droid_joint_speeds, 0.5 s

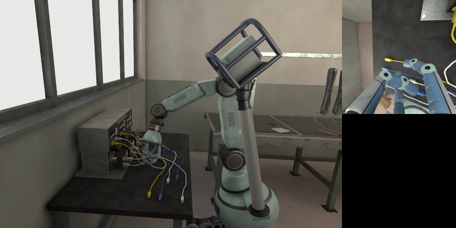R joints -3 -9 116 27 50 104, 414 105 126, 19 36 -91, -41 -81 -41, 29, tips 0 28 102, 17 9 147, -17 10 146. Torso joints 45. Base. Camera 253 1047 599, 5 -97 -24, -100 -6 3

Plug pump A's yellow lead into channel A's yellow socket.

[-0.27, 0.21, 0.05, 0.04, -0.09, -0.49, 0.80, 0.000, 0.000, 0.000, 0.000, 0.000, 0.000, 0.000, 0.000, 0.000, 0.000, 0.000, 0.000, 0.000]
